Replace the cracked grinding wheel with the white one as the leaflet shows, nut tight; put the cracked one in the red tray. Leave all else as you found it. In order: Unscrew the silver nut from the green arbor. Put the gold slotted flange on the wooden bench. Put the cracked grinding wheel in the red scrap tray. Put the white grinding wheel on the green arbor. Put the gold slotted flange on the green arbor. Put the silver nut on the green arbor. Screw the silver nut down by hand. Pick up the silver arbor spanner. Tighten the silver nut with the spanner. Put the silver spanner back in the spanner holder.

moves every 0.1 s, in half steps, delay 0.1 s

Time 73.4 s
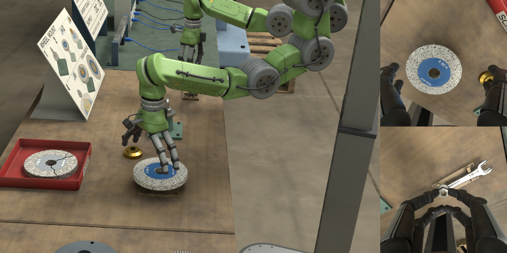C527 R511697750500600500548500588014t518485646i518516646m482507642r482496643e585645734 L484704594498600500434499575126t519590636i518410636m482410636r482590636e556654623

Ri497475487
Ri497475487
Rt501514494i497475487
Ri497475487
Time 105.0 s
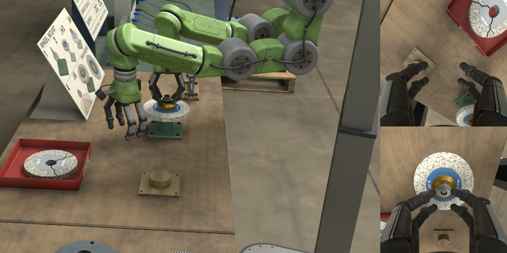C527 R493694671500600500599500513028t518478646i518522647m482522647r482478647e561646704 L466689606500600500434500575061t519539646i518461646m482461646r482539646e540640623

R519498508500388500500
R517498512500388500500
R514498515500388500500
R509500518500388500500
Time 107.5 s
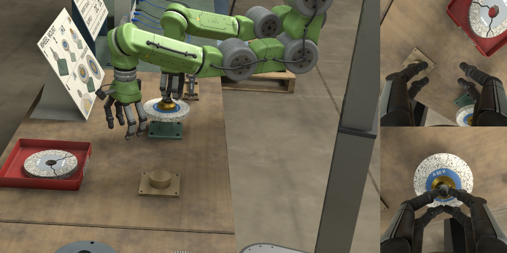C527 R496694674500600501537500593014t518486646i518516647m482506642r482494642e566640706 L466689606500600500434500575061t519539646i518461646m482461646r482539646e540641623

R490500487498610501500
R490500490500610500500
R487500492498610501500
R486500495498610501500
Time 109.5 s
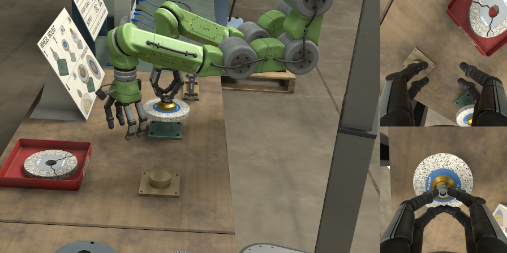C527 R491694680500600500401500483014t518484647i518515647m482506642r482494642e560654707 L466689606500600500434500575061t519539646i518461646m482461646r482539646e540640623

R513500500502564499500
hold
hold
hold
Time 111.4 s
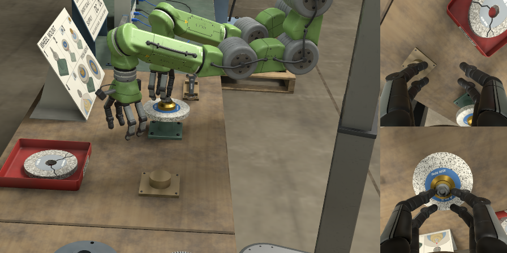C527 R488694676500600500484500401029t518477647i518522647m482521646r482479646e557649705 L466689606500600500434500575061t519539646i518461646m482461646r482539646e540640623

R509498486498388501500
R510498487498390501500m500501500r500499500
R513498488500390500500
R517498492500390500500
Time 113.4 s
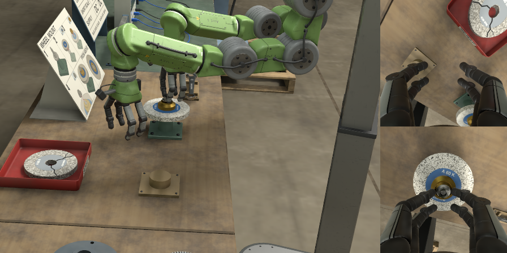C527 R496694677500600500466500594029t518477647i518522647m482522646r482478646e567639708 L466689606500600500434500575061t519539646i518461646m482461646r482539646e540640623

hold
R504498502t500504499i500496499m500498500r500502500
Rt500506499i500494499m500492500r500508500
Rt500506500i500494500m500491501r500504501
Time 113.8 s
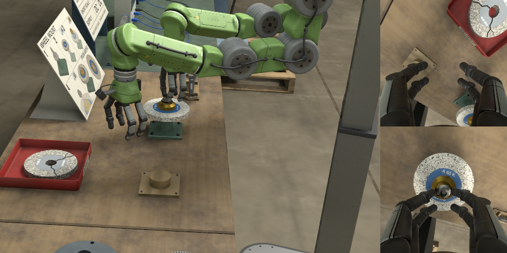C527 R496694677500600500465500594028t518478647i518522647m482522646r482478646e567638708 L466689606500600500434500575061t519539646i518461646m482461646r482539646e540640623

R504500502498502501500t500504500i500495500m500496500r500504500
Rt500504500i500495500m500496500r500505500
R503500500500504500500t501502499i500496498m500495498r500505498
R504500499500512500500t501508497i500487495m500487495r500513495
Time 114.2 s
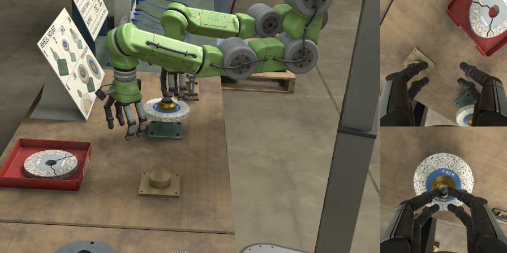C527 R496694677500600500466500594017t518484647i518517647m482515647r482484647e567638708 L466689606500600500434500575061t519539646i518461646m482461646r482539646e540640623

R503500498500524500500t500514494i500479491m500480491r500519491
R504500495500544500500t500515493i500477489m500481490r500518491
R504498489500566500500t500516493i500476489m500485493r500514493
R502498486500590500500
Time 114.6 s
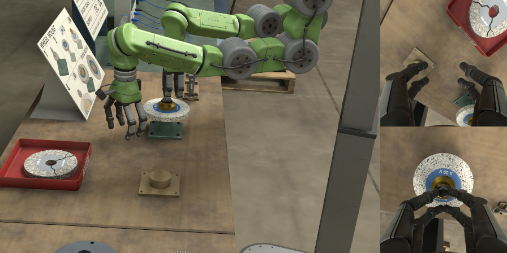C527 R497694676500600500485500599015t518485646i518516646m482505643r482494643e567639708 L466689606500600500434500575061t519539646i518461646m482461646r482539646e540640623

R498498484500606500500t500515494
R496498485498614501500
R492498486498618501500
R489498488498618501500
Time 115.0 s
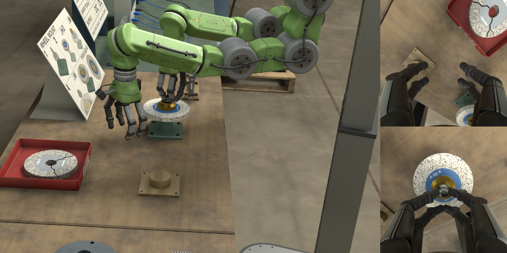C527 R496694673500600501558499582015t518486646i518516647m482504643r482494643e565642705 L466689606500600500434500575061t519539646i518461646m482461646r482539646e540640623

R487498492498616501500
R485498496498616501500
R484498499500616503500
R484498502501616502500
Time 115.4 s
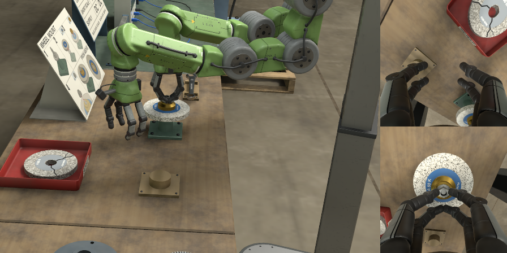C527 R493694671501600500600499506015t518486646i518516647m482504643r482494643e561644704 L466689606500600500434500575061t519539646i518461646m482461646r482539646e540640623

R485498506501618502500
R486498511500618503500
R488498514500616503500
R492498516501616502500
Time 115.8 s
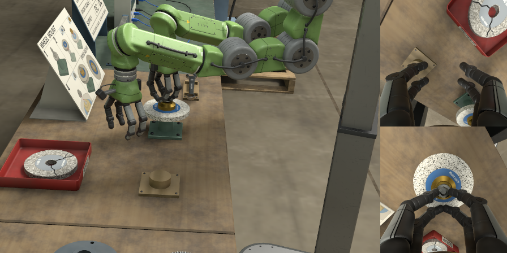C527 R489695673501600500567500426015t519486646i518516647m482504643r482494643e558646704 L466689606500600500434500575061t519539646i518461646m482461646r482539646e540640623

R496498518501618502500
R499498518501618502500
R503498520501618502500
R507498520501616502500
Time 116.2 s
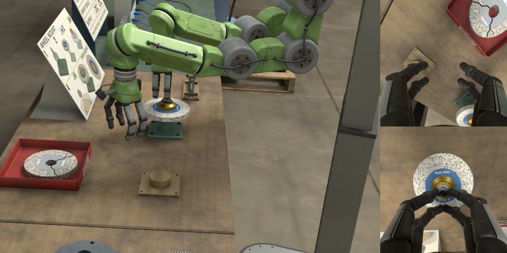C527 R488695676501600500485500401015t519485646i518516646m482504643r482494643e557648705 L466689606500600500434500575061t519539646i518461646m482461646r482539646e540640623

R510498517501616502500
R514498515500618500500
R517498512500618500500
R518498507500616500500t500516493i501476489
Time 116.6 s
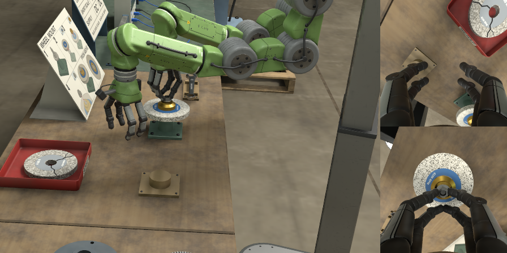C527 R490695679500600500414500449015t518485646i518516647m482504643r482494643e559652707 L466689606500600500434500575061t519539646i518461646m482461646r482539646e540640623

R518498504500610500500i501476489
R512498503500568500500i501477489
R504498502502524499500i501476489
Ri501476489
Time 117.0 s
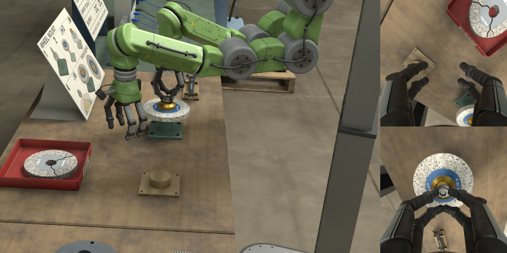C527 R493695680500600499402500520015t518485646i518516647m482504643r482494643e562656708 L466689606500600500434500575061t519539646i518461646m482461646r482539646e540640623

R502498503500500500500i501477489
Ri502476489
Ri502476489
Rt500512495i501482492m500490495r500511495
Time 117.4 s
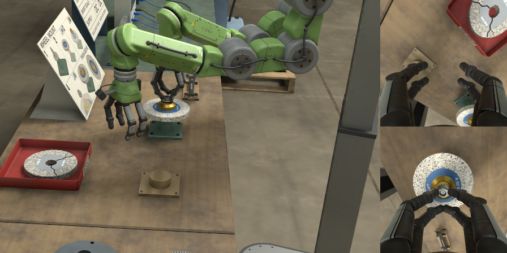C527 R493695680500600500402500521015t518484647i518516647m482505643r482493643e561656707 L466689606500600500434500575061t519539646i518461646m482461646r482539646e540640623

Rt500504499i500494498m500496499r500504499
Rt500499500i500501500m500501500r500499500
R501498502500498500500t500499500i500502500m500501500r500499500
R500500503500492500500t500498500i500503500m500502500r500498500
R498500504500474500500t500498500i500503500m500502500r500498500
R495498504500452500500t500495499i500506500m500508500r500493500
R491498502500422500500t500494500i500504500m500512502r500491502
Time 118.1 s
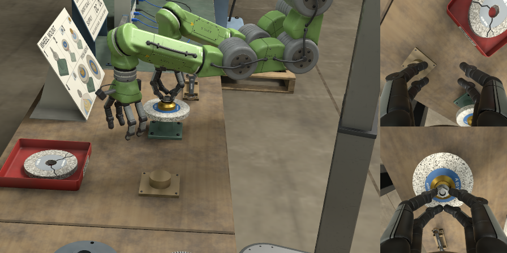C527 R493695680500600500401500512021t518481647i518518647m482507644r482491644e561655707 L466689606500600500434500575061t519539646i518461646m482461646r482539646e540640623

R489498498500400500500t500496499m500512502r500490502
R488498494498392501500t500499500m500509502r500492502
R490498490498392501500t500502500
R492498489500390500500m500503501r500497501
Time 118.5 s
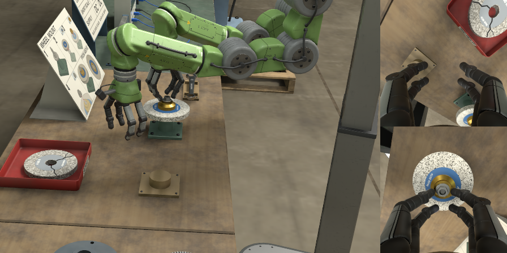C527 R490695679500600500416500446029t518476646i518522647m482519646r482481645e559652707 L466689606500600500434500575061t519539646i518461646m482461646r482539646e540640623

R494498489500390500500t500501500
R499498486498390501500
R502498483498390501500
R505498484500390500500
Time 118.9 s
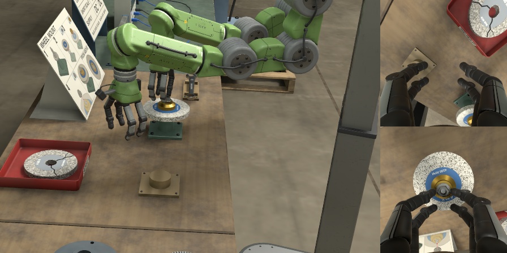C527 R488695676500600500484500401028t518478646i518522647m482521647r482478646e557649705 L466689606500600500434500575061t519539646i518461646m482461646r482539646e540640623

R508498487500390500500
R512498489498390501500
R514498489498390501500
R516498491500390500500
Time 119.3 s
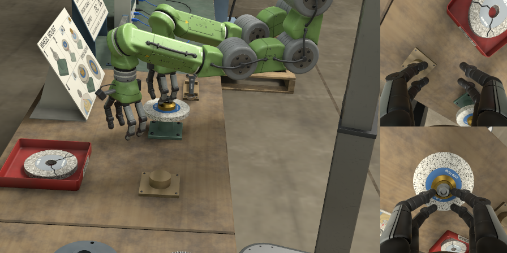C527 R489695673500600500563500423028t518478646i518522647m482522647r482478646e558647704 L466689606500600500434500575061t519539646i518461646m482461646r482539646e540640623

R518498494500390500500
R520498497500390500500
R521498502500390500500
R519498506498390501500
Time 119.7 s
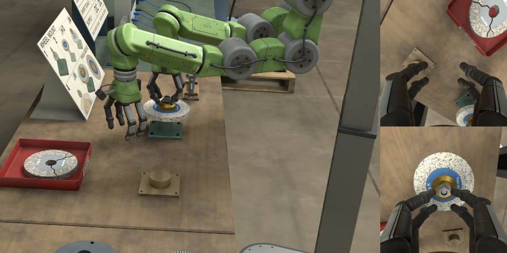C527 R492695671500600500600500495028t518478646i518522647m482522647r482478646e561645704 L466689606500600500434500575061t519539646i518461646m482461646r482539646e540640623

R519500508498392501500
R517500512500392500500
R514498515500390500500
R510498517500390500500
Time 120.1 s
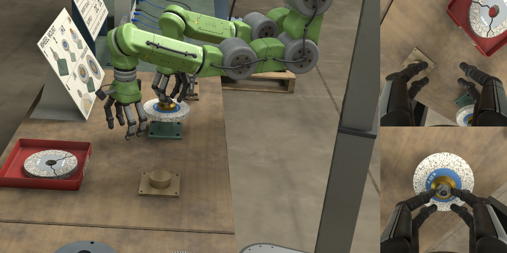C527 R495695672500600500571500571028t518478646i518522647m482522647r482478646e565645705 L466689606500600500434500575061t519539646i518461646m482461646r482539646e540640623

R509500518500390500500
R504498519500390500500
R502498516500398500500
R502500509500436500500
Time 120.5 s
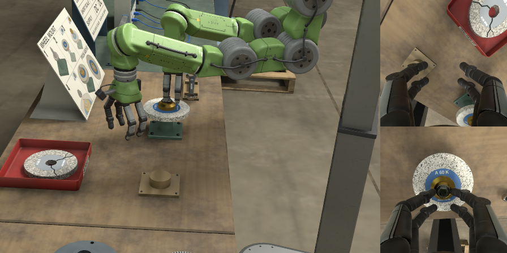C527 R497695676500600500494500600028t518478646i518522647m482522647r482478646e567642708 L466689606500600500434500575061t519539646i518461646m482461646r482539646e540640623

hold
R501496502
R502496503500500500500
hold
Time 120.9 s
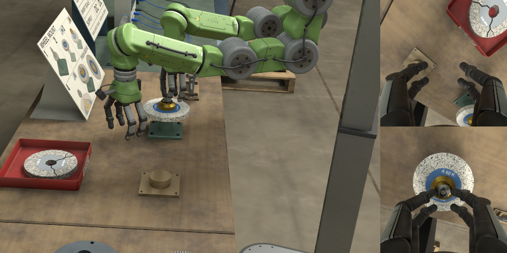C527 R496695677500600500466500594028t518478646i518522647m482522647r482478646e567641708 L466689606500600500434500575061t519539646i518461646m482461646r482539646e540640623

hold
R503500500t500502500i500497500m500497500r500502500
Rt500505500i500495500m500495500r500505500
R503498500500502500500i500495500
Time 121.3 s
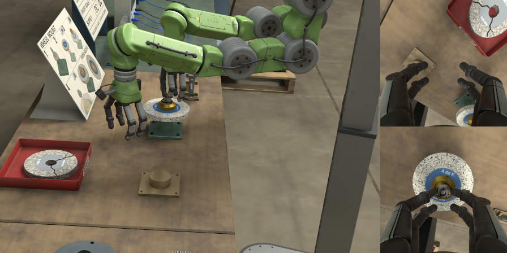C527 R496695677500600500466500594026t518479646i518521647m482521647r482479646e567641708 L466689606500600500434500575061t519539646i518461646m482461646r482539646e540640623

Rt500505500i500495500m500495500r500505500
R503498500500502500500t500505500i500495500m500495500r500505500
R503498500500504500500t500500501i500495500r500505500
R503498500500512500500t500505498i500491497m500493497r500507497
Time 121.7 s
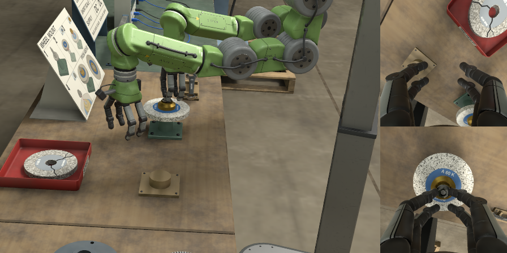C527 R496695677500600500468500595017t518484647i518516647m482515647r482485646e567641708 L466689606500600500434500575061t519539646i518461646m482461646r482539646e540640623

R504500499500522500500t500511494i500483492m500486493r500514493
R505500494500544500500t500517492i500478489m500481490r500519490
R506500491500566500500t500516493r500514493
R503498488501590502500t500516493i500477489m500487494r500512494
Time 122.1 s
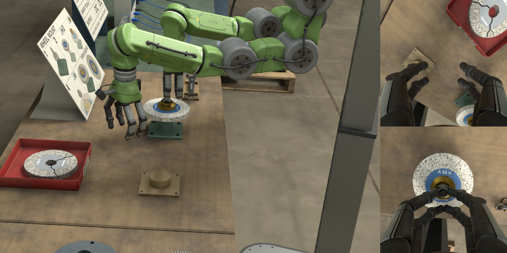C527 R496695676501600500493500600014t518484646i518515646m482506642r482494642e566641707 L466689606500600500434500575061t519539646i518461646m482461646r482539646e540640623

R499498486501608502500
R495498484498616501500
R492498486498616501500
R489498488498616501500
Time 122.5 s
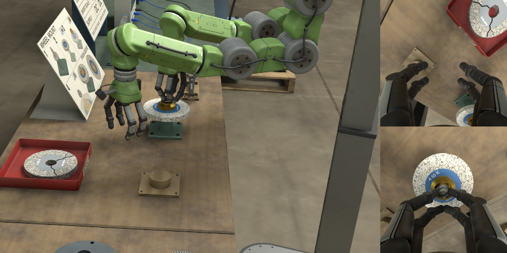C527 R495695673500600500568499573014t518485646i518515647m482505642r482494642e565644705 L466689606500600500434500575061t519539646i518461646m482461646r482539646e540640623

R486498491498616501500
R484498495498616501500
R484500499501616502500
R482500503501618502500
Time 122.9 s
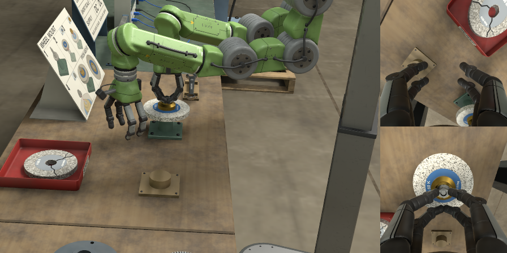C527 R492695671501600500600499494014t518485646i518515647m482505643r482494642e561646704 L466689606500600500434500575061t519539646i518461646m482461646r482539646e540640623

R483498508500616503500
R486498511500616503500
R488498514500616503500
R490500517501616502500
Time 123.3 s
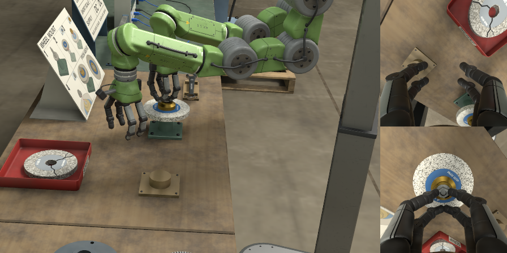C527 R489695673501600500558500419014t518485646i518515647m482505643r482494642e558647704 L466689606500600500434500575061t519539646i518461646m482461646r482539646e540640623

R494500519501618502500
R498498521501618502500
R503498520501616502500
R506500518501616502500
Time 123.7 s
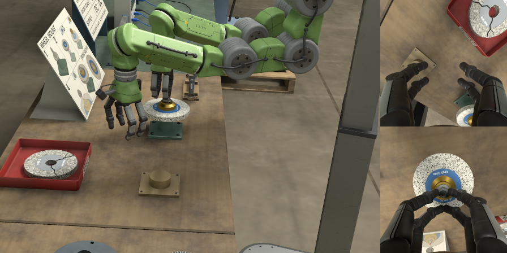C527 R488695677501600500474500404014t518485646i518515646m482505643r482494642e557650705 L466689606500600500434500575061t519539646i518461646m482461646r482539646e540640623

R510500517501616502500
R514500515501618502500
R517500512502618499500
R519500508502616499500
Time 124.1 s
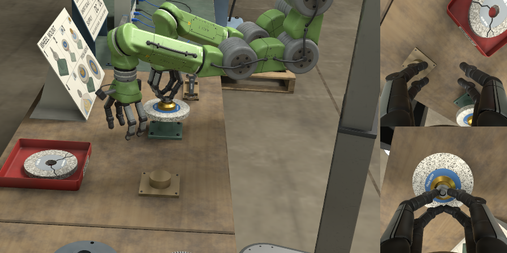C527 R490695679500600500409500459014t518484646i518514646m482505643r482494642e559654707 L466689606500600500434500575061t519539646i518461646m482461646r482539646e540640623

R518500504500610500500
R512500503500568500500
R507500502502524499500
hold
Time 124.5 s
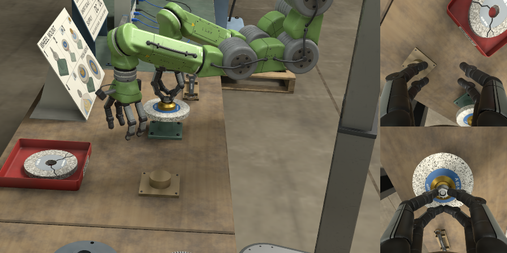C527 R493695680500600500402500521014t518484646i518514646m482505643r482494642e561657707 L466689606500600500434500575061t519539646i518461646m482461646r482539646e540640623

hold
R502500503t501512495i499483493m500491496r500509496
R502500503500498500500t500504499i500494498m500497499r500503499
R502500503500496500500t500499500i500501500m500501500r500499500
R501500502500492500500t500499500i500502500m500501500r500499500
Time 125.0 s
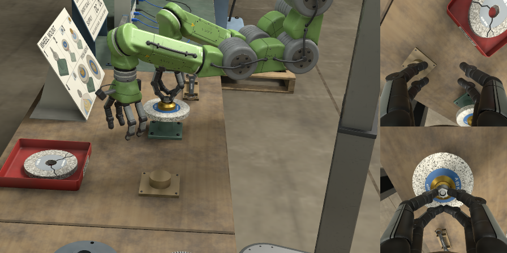C527 R493695680500600500402500521015t518484646i518514646m482506643r482494643e561657707 L466689606500600500434500575061t519539646i518461646m482461646r482539646e540640623

R498500504499474498500t500498500i500502500m500502500r500498500
R495498504499452498500t500498500i500503500m500502500r500498500
R490498500500422500500t500495500i500506500m500507501r500493501
R488498497501398502500t500495500m500510502r500490502
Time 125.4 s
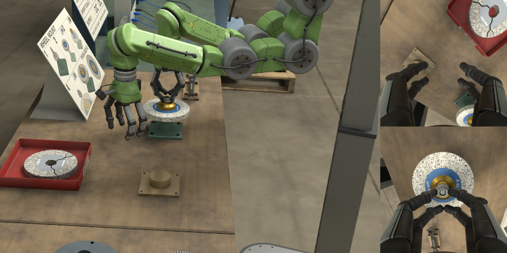C527 R492695680501600500400501501019t518481647i518517646m482508643r482492643e560656707 L466689606500600500434500575061t519539646i518461646m482461646r482539646e540640623

R488498494498390501500m500511503r500490503
R490498493498388501500t500499500m500508502r500492502
R490496490498386501500t500501500m500505502r500495502
R495496486500386500500m500503501r500497501
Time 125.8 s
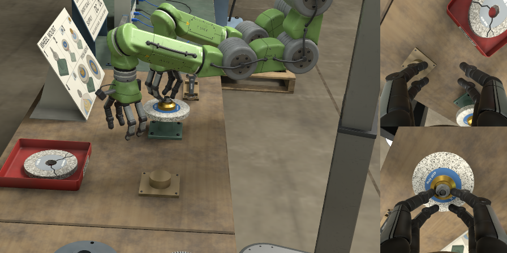C527 R489695679500600500430500428029t518476647i518522646m482518646r482482645e558652707 L466689606500600500434500575061t519539646i518461646m482461646r482539646e540640623

R498498484500388500500r500498501
R502500483500388500500
R505498484498386501500m500501500
R509498486498386501500
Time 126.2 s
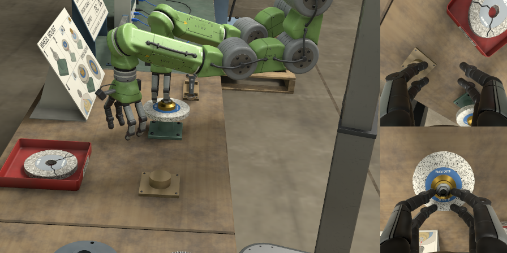C527 R487695675501600500509500400028t518478647i518522646m482521647r482479647e557649704 L466689606500600500434500575061t519539646i518461646m482461646r482539646e540640623

R513498488500388500500
R516498491500388500500
R520498493498386501500
R519498496498386501500
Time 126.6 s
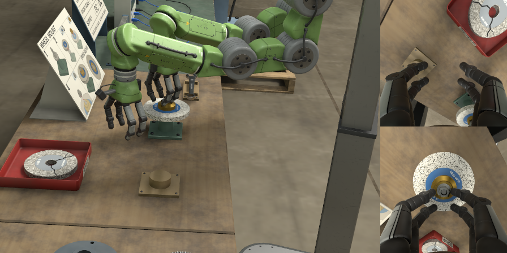C527 R489695672500600500582500442028t518478647i518522646m482522647r482479647e558647703 L466689606500600500434500575061t519539646i518461646m482461646r482539646e540640623

R519498498500388500500
R520498503500388500500
R520498507500386500500
R519500508500388500500
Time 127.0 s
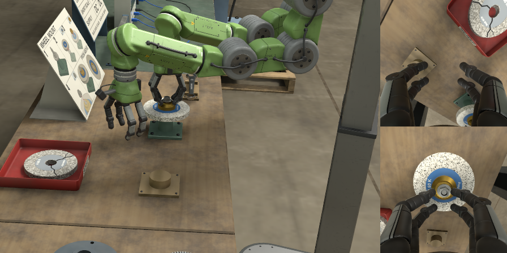C527 R493695671500600500597500525028t518478647i518522646m482522647r482478647e562647704 L466689606500600500434500575061t519539646i518461646m482461646r482539646e540640623

R517498512500388500500
R512498516500386500500
R509500518500386500500
R507500520500386500500
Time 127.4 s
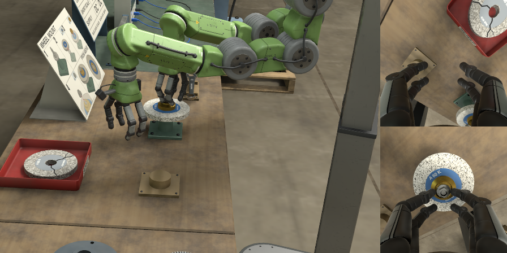C527 R496695674500600500544500590028t518478647i518522646m482522647r482478647e565645706 L466689606500600500434500575061t519539646i518461646m482461646r482539646e540640623

R503498518500388500500
R500498517500396500500
R500498513500434500500
R501498504
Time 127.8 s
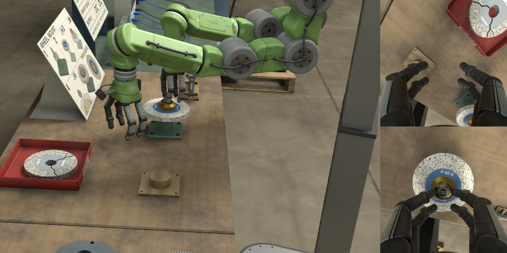C527 R496695677500600500463500593028t518478647i518522646m482522647r482478647e567643708 L466689606500600500434500575061t519539646i518461646m482461646r482539646e540640623

hold
R503498500500500500500
hold
hold
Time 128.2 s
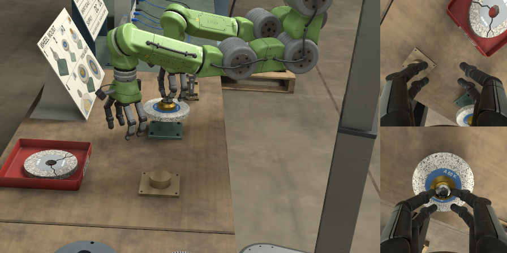C527 R496695678500600500453500588028t518478647i518522646m482522647r482478647e567642708 L466689606500600500434500575061t519539646i518461646m482461646r482539646e540640623

Rt500503500i500498500m500497500r500503500
R501498502500502500500t500505500i500492500m500495500r500505500
Rt500505500i500494500m500495500r500505500
R504498502t500505500m500495500r500505500
R504500502500502500500t500505500i500496500m500495500r500505500
R504500502500504500500t500501500i500499500m500499500r500501500
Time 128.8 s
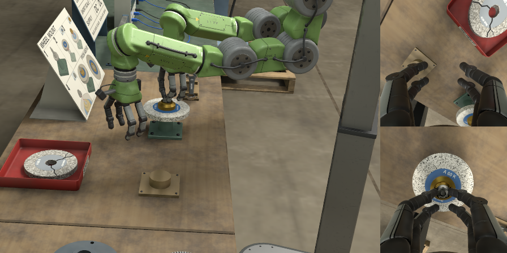C527 R496695678500600500454500589018t518482647i518516646m482517647r482483647e566642708 L466689606500600500434500575061t519539646i518461646m482461646r482539646e540640623

R503498500500512500500t500506497i500490496m500491496r500509496
R504500499500524500500t500512494i500482492m500484492r500516492
R506500495500544500500t500516493i500478490m500480490r500520490
R506498491500566500500m500486493r500514493
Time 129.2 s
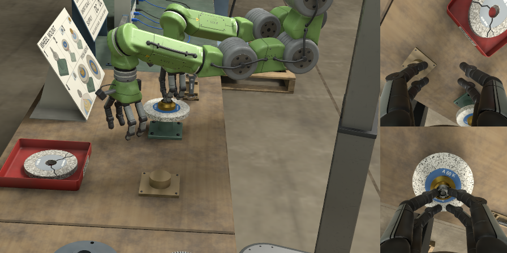C527 R496695677500600500463500593015t518484646i518515646m482508644r482492644e566642708 L466689606500600500434500575061t519539646i518461646m482461646r482539646e540640623

R503498488500588500500t500516494i500477490m500488495r500512495
R501498484500606500500
R498500484500612503500
R494500485500614503500i500476489m500488494r500512494
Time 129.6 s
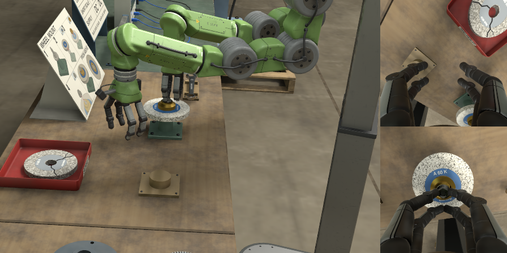C527 R496695675501600500526499596014t518485646i518515646m482506643r482495643e565645706 L466689606500600500434500575061t519539646i518461646m482461646r482539646e540640623

R490500487500614500500
R487500490500614500500
R485500494498614501500
R485500496498614501500
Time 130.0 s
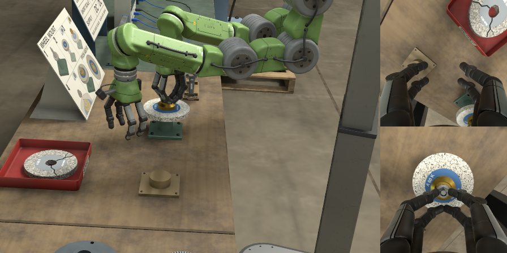C527 R494695672501600501591499542014t518486646i518516647m482506643r482495643e562646704 L466689606500600500434500575061t519539646i518461646m482461646r482539646e540640623

R484500502500614503500
R484500505500614503500
R484500509501614502500
R487500512501614502500
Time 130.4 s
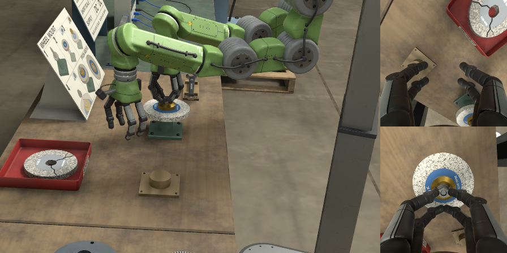C527 R491695672501600500591499458014t518486646i518516647m482506643r482495643e559648703 L466689606500600500434500575061t519539646i518461646m482461646r482539646e540640623

R489498516500614503500
R492498516500614503500 L501498502
R496498518501614502500
R500498520501614502500
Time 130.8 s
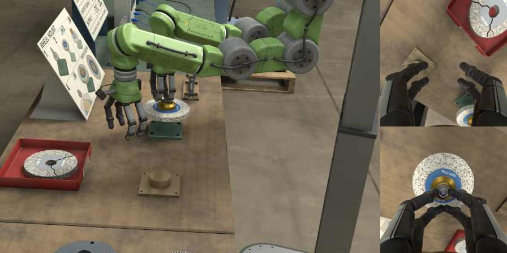C527 R488695674501600500526500404014t519485647i518515646m482506643r482495643e557649704 L466689606500600500434500575061t519539646i518461646m482461646r482539646e540640623

R503500520501614502500
R506498518501614502500
R510500517500614500500
R512500513500606500500
